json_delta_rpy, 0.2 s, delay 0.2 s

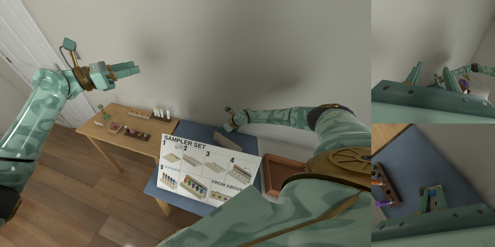R 479 -492 101, 49 14 -86, 28 -96 0, 15. L 566 -84 537, 7 -100 3, -100 -7 5, 50. Base. Head -28 45. Camera 108 -38 697, 62 -33 -71, -47 -88 0

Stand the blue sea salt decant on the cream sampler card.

{"right": {"position": {"x": 0.4, "y": 0.0, "z": -4.0}, "grip": 0.08}}
